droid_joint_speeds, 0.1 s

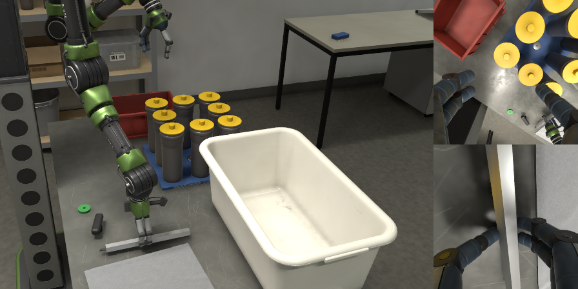R joints 67 1 52 10 -78 18, 198 -477 21, 0 -23 -97, 1 -97 23, 19, tips 0 -16 142, 12 21 146, -12 21 146. L joints -26 -7 132 18 -92 156, 381 41 431, -2 4 -100, 56 -83 -4, 79, tips 0 49 145, 12 -48 146, -12 -48 147. Torso joints 843. Base. Camera -24 -1627 1038, 32 80 -50, 94 -35 4

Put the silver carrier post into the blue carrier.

[0.00, -0.22, 0.61, -0.01, -0.38, 0.07, 0.96, 0.000, 0.000, 0.000, 0.000, 0.000, 0.000, 0.000, 0.000, 0.000, 0.00, 0.00, 0.00, 0.00, 0.00, 0.00, 0.37, 0.000, 0.000, 0.000, 0.000, 0.000, 0.000, 0.000, 0.000, 0.000, 0.000, 0.000, 0.000, 0.00]
